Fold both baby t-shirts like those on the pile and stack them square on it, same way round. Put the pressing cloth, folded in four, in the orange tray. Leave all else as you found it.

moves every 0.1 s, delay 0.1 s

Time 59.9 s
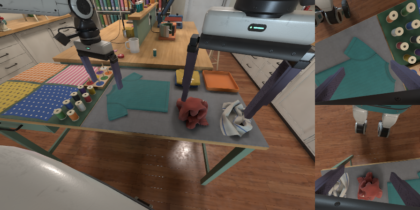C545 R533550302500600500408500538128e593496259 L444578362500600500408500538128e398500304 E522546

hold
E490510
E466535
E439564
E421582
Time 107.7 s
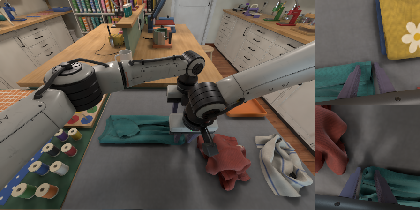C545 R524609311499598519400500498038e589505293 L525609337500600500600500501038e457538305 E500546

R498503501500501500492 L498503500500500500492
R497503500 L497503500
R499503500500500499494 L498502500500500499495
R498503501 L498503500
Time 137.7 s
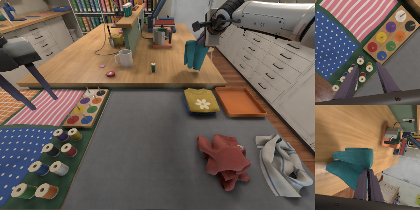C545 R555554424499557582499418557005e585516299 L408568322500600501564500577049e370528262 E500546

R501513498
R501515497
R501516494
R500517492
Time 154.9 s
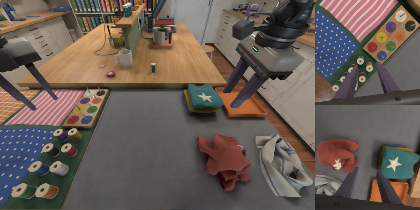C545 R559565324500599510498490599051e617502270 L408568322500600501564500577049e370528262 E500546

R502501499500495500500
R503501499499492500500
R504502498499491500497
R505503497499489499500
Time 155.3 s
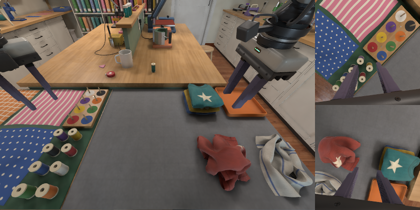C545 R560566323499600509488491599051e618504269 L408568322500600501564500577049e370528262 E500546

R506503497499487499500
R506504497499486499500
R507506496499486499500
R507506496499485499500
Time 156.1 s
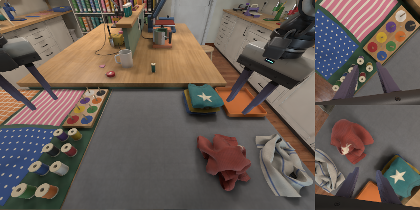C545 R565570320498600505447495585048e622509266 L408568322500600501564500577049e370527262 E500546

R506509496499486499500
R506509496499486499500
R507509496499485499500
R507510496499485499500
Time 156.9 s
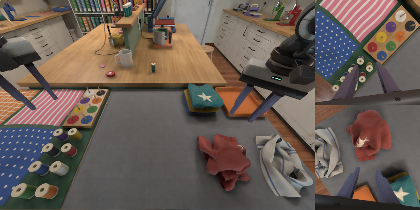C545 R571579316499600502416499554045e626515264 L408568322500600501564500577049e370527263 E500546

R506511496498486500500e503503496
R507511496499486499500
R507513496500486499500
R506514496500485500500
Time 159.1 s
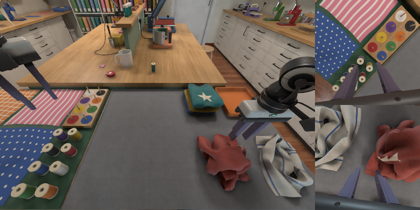C545 R576603309500600500400500499042e631525259 L408567322500600501564500577049e370527263 E500546

R498513499
R499512499
R499507500
R500502500
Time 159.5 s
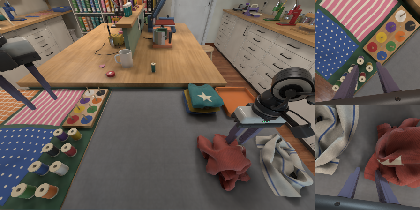C545 R575608309500600500400500499042e630526260 L408568322500600501564500577049e370527263 E500546

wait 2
R500500500
R500501500
R500502500
R500503500
R500503500
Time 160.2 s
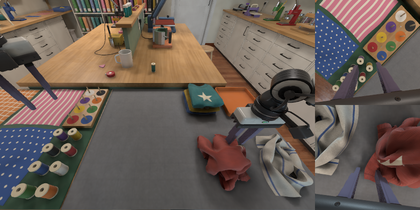C545 R575609309500600500400500499042e631526260 L408568322500600501564500577049e370527263 E500546

R500503500
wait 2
R500502500
hold
R500503500
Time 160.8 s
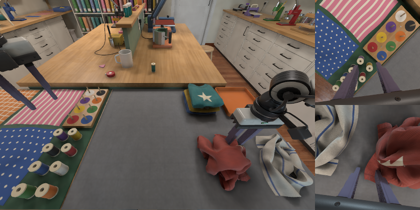C545 R575609309500600500400500499041e631527260 L408568322500600501564500577049e370528263 E500546

hold
R500502500500500500496
R499502500
R498502500500500499491
R497502500
R498502500500500499495
R497503500500500500500
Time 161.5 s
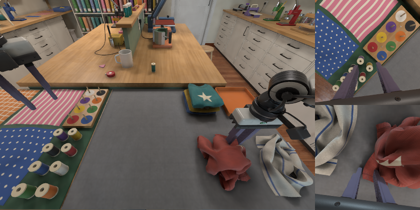C545 R574609309500600500400500499028e630526261 L408568322500600501564500577049e370527263 E500546

R498503500500500500494
R497502500
R498502500500500500496
R497503500
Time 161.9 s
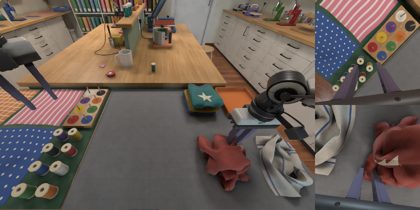C545 R573609309500600501400500499018e630526262 L408568322500600501564500577049e370527263 E500546

R498503500500500500495
R497502500
R498502500500500499494
R496503500500500499494
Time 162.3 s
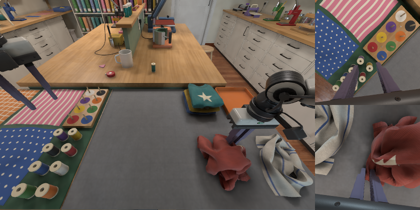C545 R572609309500600501400500499005e629526263 L408568322500600501564500577049e370527263 E500546

R496503499
R496502499
hold
R499503499499500501500
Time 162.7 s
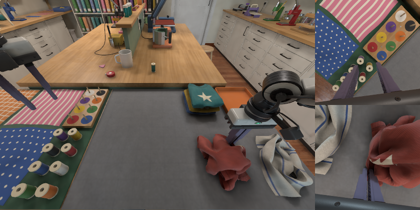C545 R571609309501600501400501499004e629525264 L408568322500600501564500577049e370527263 E500546

hold
hold
R500494500500501500500
R499487501
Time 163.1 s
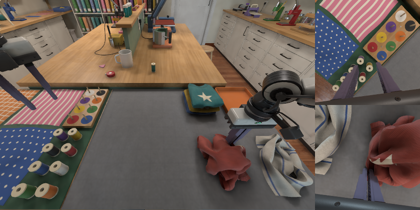C545 R571609309500600500400500499004e629525264 L408568322500600501564500577049e370527263 E500546

R499480502500502500495
R500475502500503500500
R500469503500503501500
R499465503499504501500
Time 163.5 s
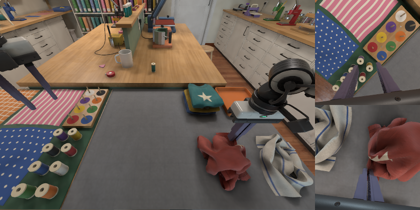C545 R571599310500600501400500502004e629523262 L408567322500600501564500577049e370527263 E500546

R498462502499506501500
R497460501499507501500e496483499
R496460501499511502500
R494461501499514504500
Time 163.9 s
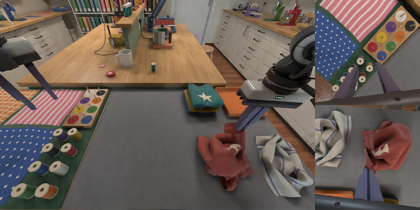C545 R570582311498600500401498512003e628517261 L408567322500600501564500577049e370527263 E500546

R491463502498515505500
R490463502498516505500
R489463502498516505500
R488464502499516505500
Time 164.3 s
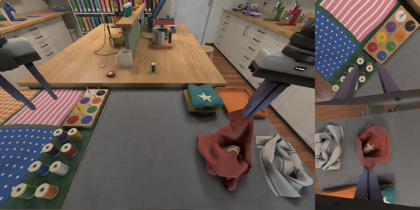C545 R566565311491600499407492535003e626512262 L408568322500600501564500577049e370527262 E500546

R487466503499516506500e493485500
R487467503498515506500e493484500
R486468503497514507500
R485469503496514508500
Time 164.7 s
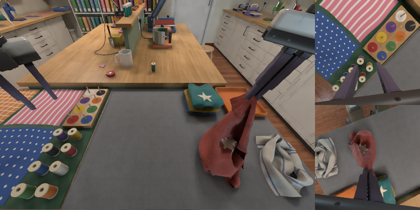C545 R560550312482598499419485556003e623506262 L408567322500600501564500577049e370527263 E500546

R483469504495513509500
R482470504494513510500
R481471504495513510500
R480471504495512510500e492489502
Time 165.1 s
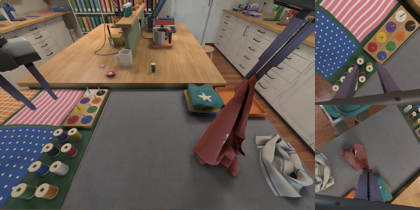C545 R553537314468595496434480573003e620502265 L408568322500600501564500577049e370528262 E500546

R478471504495512509500
R478472505495513509500
R477472506495513510500
R476472506495513510500
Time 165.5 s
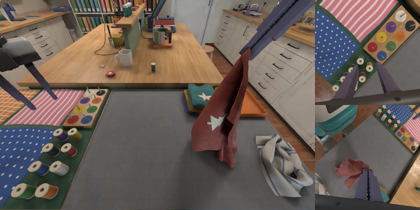C545 R543524316455589497452479585003e616497266 L408568322500600501564500577049e370527262 E500546

R474473506495513510500
R473473507494512510500
R472473507493510511500e488490505
R469473507492509511500
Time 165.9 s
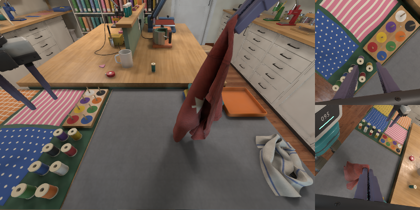C545 R532512319441581499472481594003e611493268 L408568322500600501564500577049e370527263 E500546

R466473507492509512500
R464474508492508512500
R465476508493508511500
R466478508493508510500
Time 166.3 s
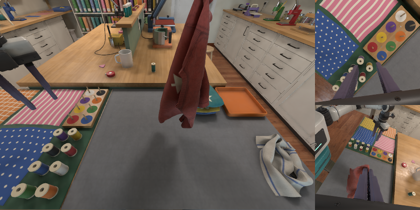C545 R517500322428570497487490599003e604490273 L408567322500600501564500577049e370527263 E500546

R469481507494506510500e488494506
R473484507495505508500
R478487506496505506500
R483490504497504505500
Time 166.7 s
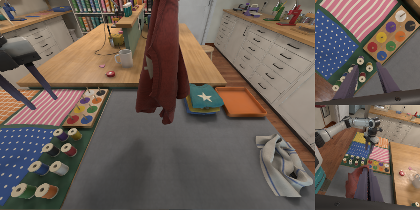C545 R504492325420560498496498600003e599488275 L408568322500600501564500577049e370527263 E500546

R491494502
hold
hold
hold
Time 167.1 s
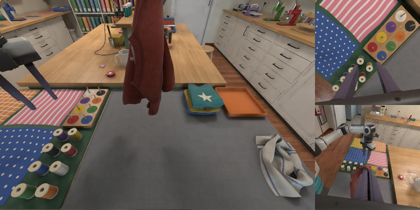C545 R500490326418557499499500600003e598488276 L408568322500600501564500577049e370527263 E500546

hold
hold
hold
hold
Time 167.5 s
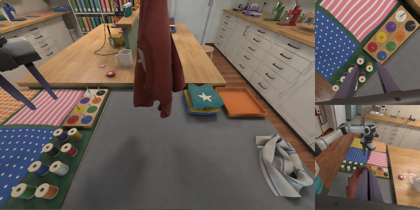C545 R500490326418557499499500600003e598488276 L408568322500600501564500577049e370527262 E500546

hold
hold
hold
hold
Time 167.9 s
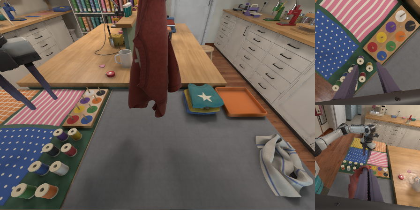C545 R500490326418557499499500600003e598488276 L408568322500600501564500577049e370527262 E500546

hold
hold
hold
hold
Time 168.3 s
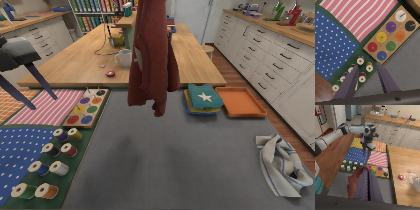C545 R500490326418557499499500600003e598488276 L408568322500600501564500577049e370527262 E500546

hold
hold
hold
hold
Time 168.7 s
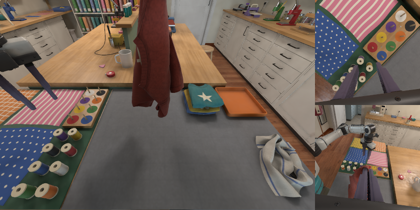C545 R500490326418557499499500600003e598488276 L408568322500600501564500577049e370527262 E500546

hold
hold
hold
hold
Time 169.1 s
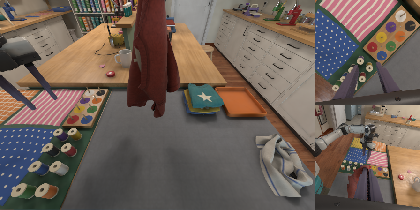C545 R500490326418557499499500600003e598488276 L408568322500600501564500577049e370527262 E500546

hold
hold
hold
hold
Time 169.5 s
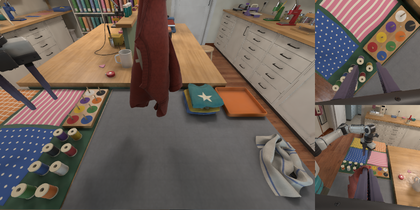C545 R500490326418557499499500600003e598488276 L408568322500600501564500577049e370527262 E500546

hold
hold
hold
hold
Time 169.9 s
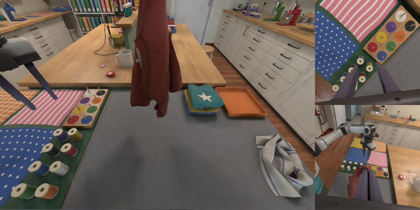C545 R500490326418557499499500600003e598488276 L408568322500600501564500577049e370527262 E500546

hold
hold
hold
hold
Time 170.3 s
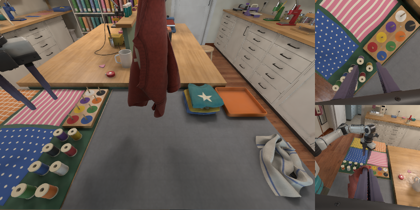C545 R500490326418557499499500600003e598488276 L408568322500600501564500577049e370527262 E500546

hold
hold
hold
hold
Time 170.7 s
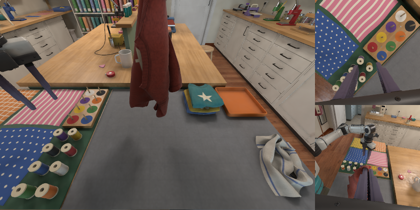C545 R500490326418557499499500600003e598488276 L408568322500600501564500577049e370527262 E500546

hold
L502498500499498497500
L505495500499497494500
L508492501498496492500
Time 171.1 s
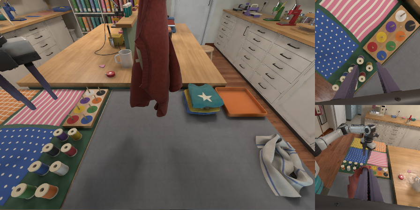C545 R500490326418557499499500600003e598488276 L408567322503600500562498578049e370528262 E500546

L509490501498495491500
L512488501498493488500
L514487500497492486500
L515486500497492486500
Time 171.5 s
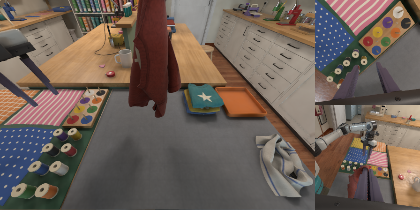C545 R500490326418557499499500600003e598488276 L413562322519598498554492584049e370528263 E500546

L516486501497493486500
L516486500497493485500
L516485500497492485500
L516485500497492485500
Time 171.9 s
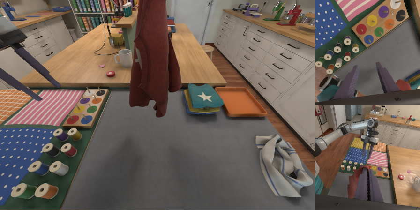C545 R500490326418557499499500600003e598488276 L420556322540591497542485590049e370528261 E500546

L517485501497492485500
L517485500496492486500
L517485500496493486500
L517484500497493485500
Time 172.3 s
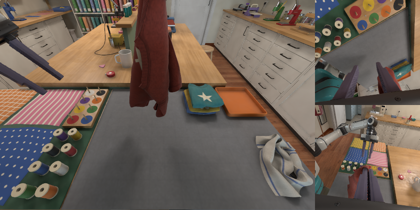C545 R500490326418557499499500600003e598488276 L427549323559580498527483595049e369530260 E500546

L517484500497493485500
L518484499496495485500
L519484499496497484500
L519484498495497484500e497503492
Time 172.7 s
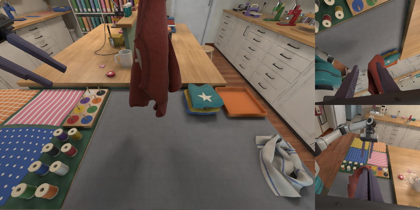C545 R500490326418557499499500600003e598488276 L435542322576565500514483597049e367532257 E500546

L519484498495497484500e497503493
L519483498495498484500e498503494
L520484498495498484500e498504495
L520483498495498484500
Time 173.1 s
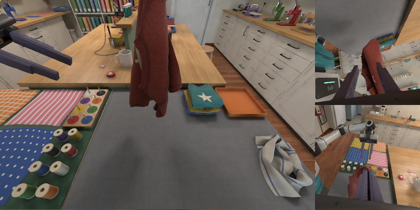C545 R500490326418557499499500600003e598488276 L444535322590544499507488599049e366533254 E500546

L520483497495498484500
L520484497496498485500
Re500500500 L519485498496498485500e499513496
L518486498496498486500e501522499
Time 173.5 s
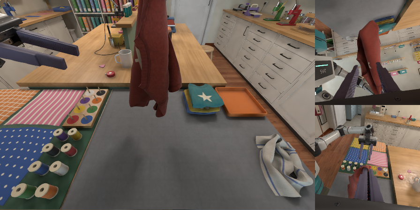C545 R500490326418557499499500600003e598488276 L453528320597522499502494600049e366537252 E500546

L516488498496498488500e502524502
L512490498497499491500e502520502
L509492498498499493500e502516501
L506495499499499495500e501512499
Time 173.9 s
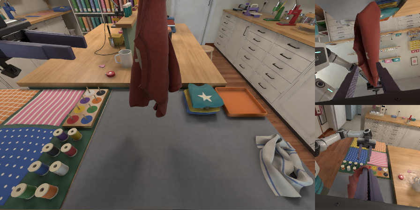C545 R500490326418557499499500600003e598488276 L459523320600506501499499600049e366546253 E500546

Le500503499
hold
hold
R500500501 L502504499499499501500
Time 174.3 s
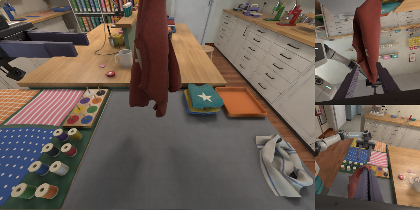C545 R500490326418557499499500600003e598488276 L460522319600503502498500600049e366547253 E500546

R500500503 L505508499499498503500e499503496
R500500504 L508512498499497505500e500504498
R500500505 L511515497499496506500e499503495
R500500505 L512516497499495507500e498500494
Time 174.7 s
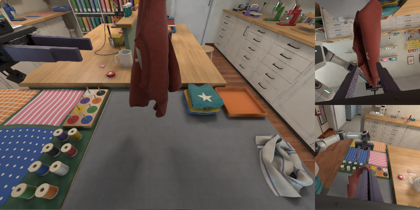C545 R500490327418557499499500600003e597488277 L463526319600508505495501600049e366548251 E500546

R500500505 L511516497499495507500e498498494
R500500506 L511516498499495506500
R500500506 L511516498499495506500
R500500506 L511517497499495507500
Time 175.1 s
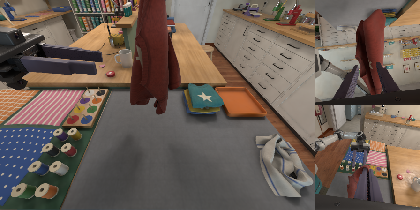C545 R500490329418557499499500600003e595488278 L468533318597518513487502599049e365547249 E500546

R500500506 L511516497499495507500
R500500506 L511516497499495507500
R500500506 L511516497499495507500
R500500505 L511516497498495506500
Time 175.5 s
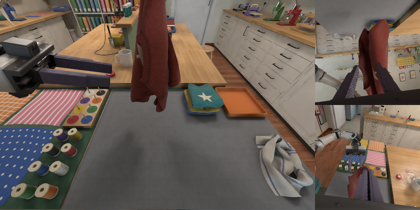C545 R500490332418557499499500600003e593489280 L473540316594528520479501598049e365545248 E500546

R500500505 L511516497498496506500
R499500506 L511516497499496507500
R499500506 L510516497499495507500
R500500504 L508513497499496505500
